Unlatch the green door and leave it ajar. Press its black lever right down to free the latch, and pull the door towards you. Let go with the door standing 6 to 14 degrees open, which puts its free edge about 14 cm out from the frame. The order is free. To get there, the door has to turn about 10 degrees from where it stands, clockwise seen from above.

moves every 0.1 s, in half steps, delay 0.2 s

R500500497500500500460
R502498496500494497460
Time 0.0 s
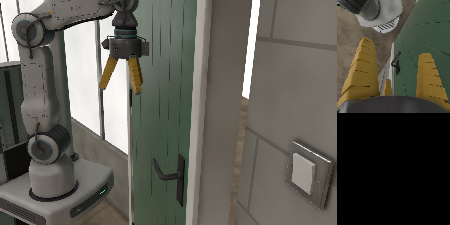C519 R471551453500600500546500589101e408511455

R503494495499486496460
R505490493498474491500
R508484491497462487500
R508480488496454483460
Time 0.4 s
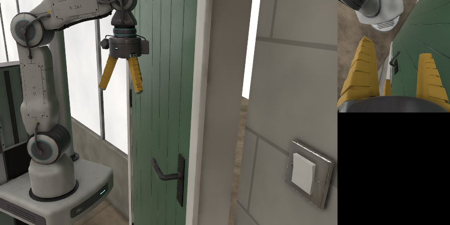C519 R472550453504600500536499593098e407511456

R510478487492448481465
R511476486489444480500
R511476486486444480500
R510476484485446481500
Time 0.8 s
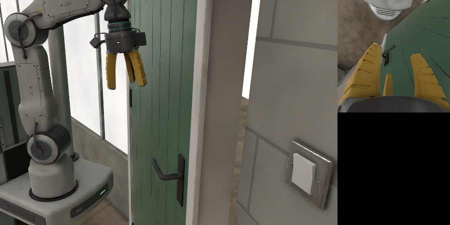C519 R474545451518598498497502600066e402511456

R510476484482446481500
R513474484479446481500
R512476483478446482500
R510476484475448482500
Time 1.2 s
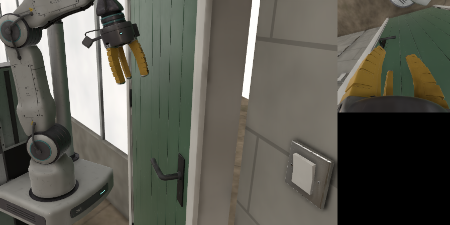C519 R476540448533594496458518589057e397512457

R510476484472448481500
R509476482469450484500
R509476482467452485500
R510476484465452485500
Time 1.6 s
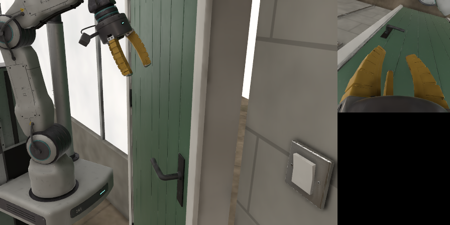C519 R478534445547588493432542560057e392513458

R510476484463454486500
R509476482462456485500
R510476481460456486500
R509478482460462489500
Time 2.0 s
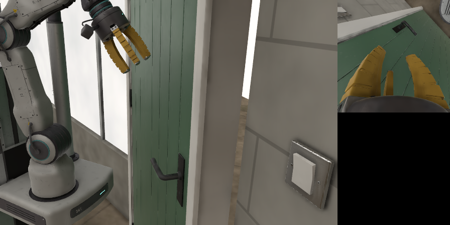C519 R480529443560579489423561519057e387514460

R509482485464468491500
R506486488474476493500
R504490492481484495500
R503494495489490496500
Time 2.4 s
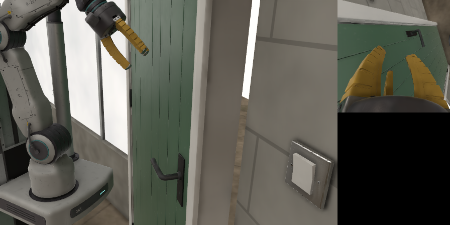C519 R481525440569571485427567483057e384515461

hold
R502500496500500500500
hold
hold
hold
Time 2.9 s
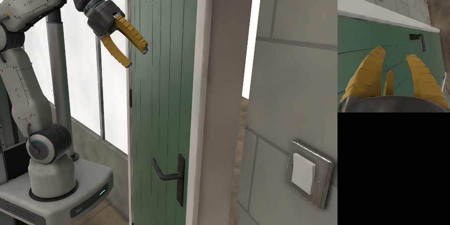C519 R482524440570569484429567477057e383515461

R502502496
R503502495
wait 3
R502502496
R502508496e500508500
R502518496e500518500
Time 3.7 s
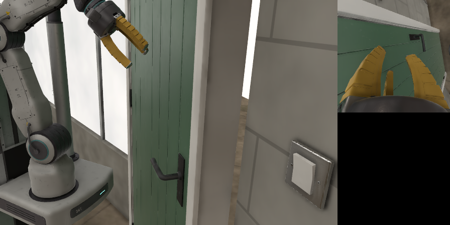C519 R482524439570569484429567477057e383515461

R500528497e502528499
R500534497e502536499
R500542497e500540500
R502550496500500500500e497542500
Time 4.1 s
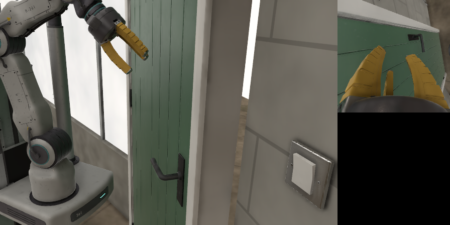C519 R482530439570569484429567477057e383521461

R502550496e497542500
R502546496e498542501
R502542499e500540500
R502540499e500540500
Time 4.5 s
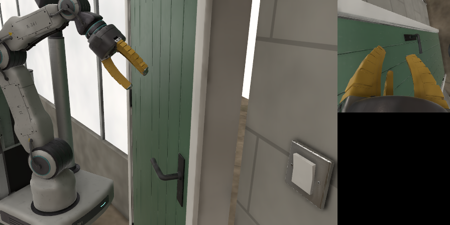C519 R482541439570569484429567477057e382531462

R500540497e500540500
R502540496e503540500
R502540496e503540500
R503540497e502540499
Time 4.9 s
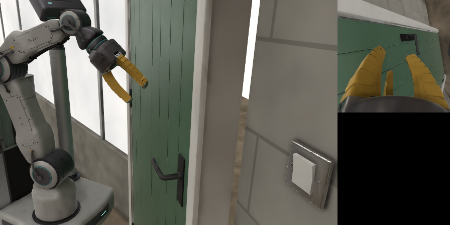C519 R482550439570569484429567477057e382540462

R502542499e500540500
R500540497e500540500
R500540497e500540500
R500540497e502540499
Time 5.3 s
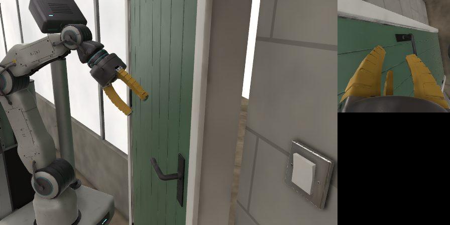C519 R482559439570569484429567477057e382549462

R502540499e502540499
R503542497e502540499
R503542497e502540499
R500540497e502540499
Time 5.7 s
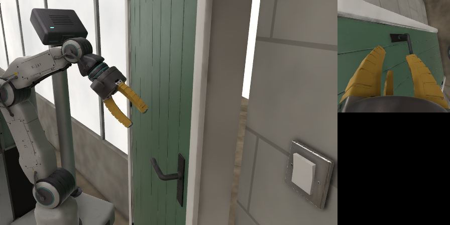C519 R482568439570569484429567477057e382558462

R500542497e500540500
R500540497e502540499
R500540497e502540499
R503540497e502540499
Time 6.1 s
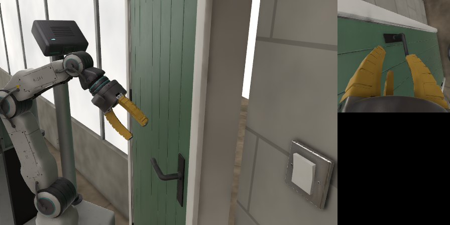C519 R482577439570569484429567477057e382567462

R503540497e502540499
R500538497e503540500
R500532497e504540499
R502522499e506532498
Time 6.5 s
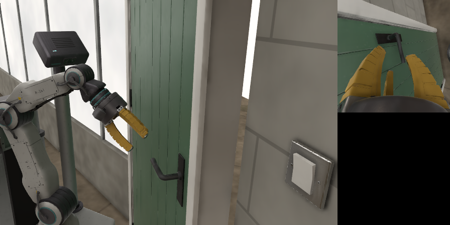C519 R482586439570569484429567477057e383576462

R502514499e504518499
hold
hold
R505504496
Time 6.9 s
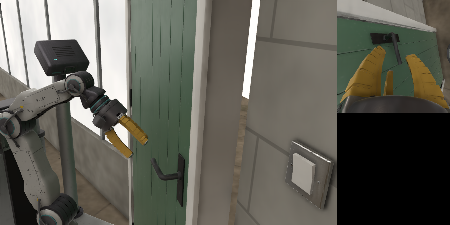C519 R482589439570569484429567477057e383581461

R513518497502500499500
R524532498503500497493
R534542498502500493500
R540548496502500490486
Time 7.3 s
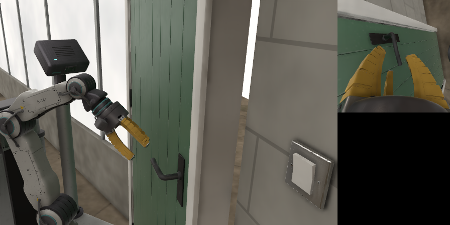C519 R484592439571569484430567477057e384580461

R542548497503502487500
R542542497503502485475
R534532498503502485500
R526524497503502485460
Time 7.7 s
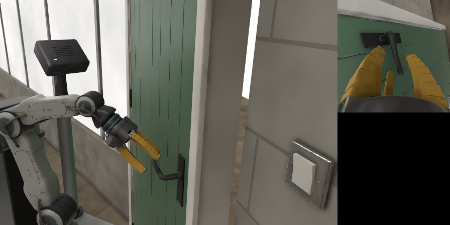C519 R493602439577562485436574479057e384580461

R522518495503504485460
R519514495503504487461
R513510494502502490500
R512508496501502492500
